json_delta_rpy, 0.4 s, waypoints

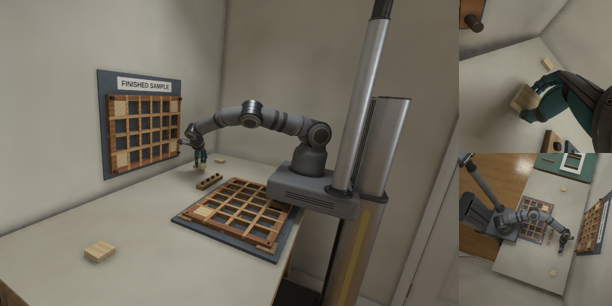R 591 -24 851, 0 0 -100, 3 -100 0, 44, tips 13 10 104, 20 66 105, 5 66 105. Base. Camera 0 943 1236, 39 -88 -27, -90 -43 9

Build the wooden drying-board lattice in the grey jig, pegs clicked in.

{"arm": {"position": {"x": -154.0, "y": 39.9, "z": 21.6}, "rotation": {"roll": -2.1, "pitch": 2.1, "yaw": -3.2}, "grip": 0.36, "thumb": {"thumb_x": 0.9, "thumb_y": 17.2, "thumb_z": -2.7}, "index": {"index_x": -0.9, "index_y": -9.4, "index_z": -1.6}, "middle": {"middle_x": -0.2, "middle_y": -8.3, "middle_z": -1.8}}}
